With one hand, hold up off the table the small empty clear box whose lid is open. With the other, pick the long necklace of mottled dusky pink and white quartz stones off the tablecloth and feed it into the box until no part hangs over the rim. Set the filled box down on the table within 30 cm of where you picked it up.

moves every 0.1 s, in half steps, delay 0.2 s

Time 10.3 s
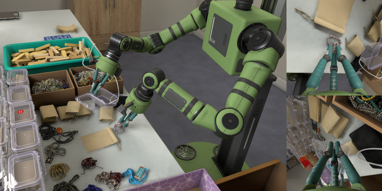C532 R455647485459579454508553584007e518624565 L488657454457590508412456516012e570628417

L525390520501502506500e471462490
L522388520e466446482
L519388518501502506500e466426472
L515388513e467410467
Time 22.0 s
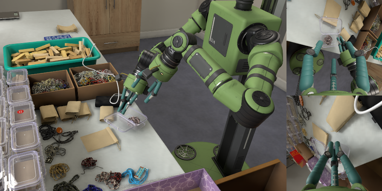C532 R485659466459579454508553584007e525632557 L505622450451587509415450516070e577599397

R503518499
R500510500
hold
hold
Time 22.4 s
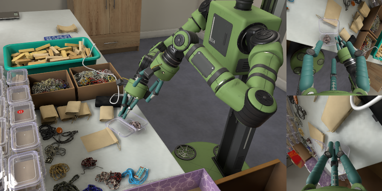C532 R485662465459579454508554584007e525632558 L506622450451587509415450516070e578599397

R500502500
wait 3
R500502500500500500523
hold
hold
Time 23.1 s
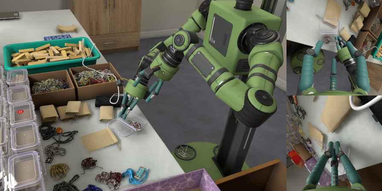C532 R485662465459578454508554584007e525632558 L505622450451587509415450516070e578599397

hold
R500496500
R502482501
R502464504500500500503
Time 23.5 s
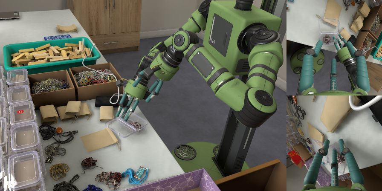C532 R485662466459579454508554584030e525633558 L505622450451587509415450516070e578599397

R505444506
R503432509500500500516
R496422517
R482420526502500501527
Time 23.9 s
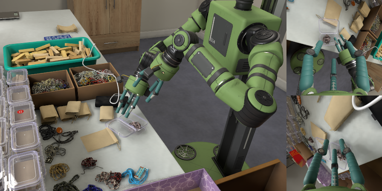C532 R486655466459578454508554584043e524631558 L505622450451587509415450516070e578599397

R467422538
R457428545501500498521
R459442542
R467456533
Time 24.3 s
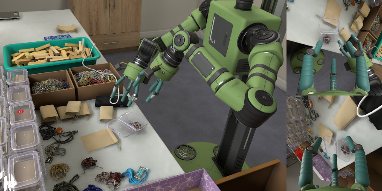C532 R482643471459579454508553584079e519625560 L505622450451587509415450516070e578599397

R479476520500500500500
R489488509
hold
hold
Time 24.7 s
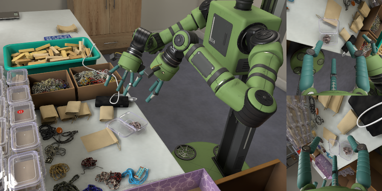C532 R478637476459579454508553584080e517622563 L505622450451587509415450516070e578599397

R500500500
hold
hold
hold
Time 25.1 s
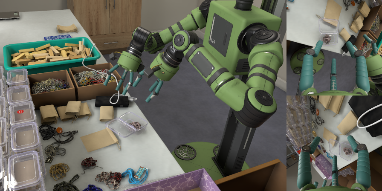C532 R477637476459579454508553584080e517622563 L505622450451587509415450516070e578599397

hold
hold
hold
hold
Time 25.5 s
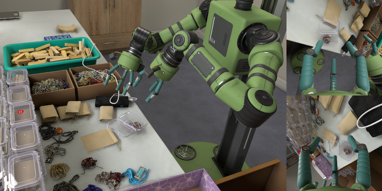C532 R477637476459579454508553584080e517622563 L505622450451587509415450516070e578599397

done
